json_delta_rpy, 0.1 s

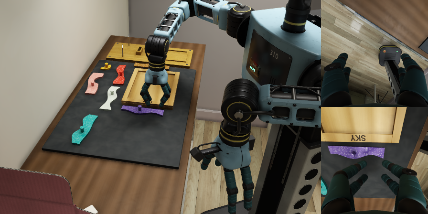R 370 -271 88, 5 9 -99, -89 45 0, 32, tips 19 -24 131, 19 24 131, -19 24 131, -19 -24 131. L 416 318 264, 0 0 -100, 0 -100 0, 112, tips 19 66 131, 19 -66 131, -19 -66 131, -19 66 131. Base. Camera 747 773 858, -29 -76 -58, -94 34 2

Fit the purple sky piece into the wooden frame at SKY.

{"right": {"position": {"x": 13.4, "y": -8.1, "z": -1.4}, "rotation": {"roll": 0.0, "pitch": 0.0, "yaw": -0.4}}}
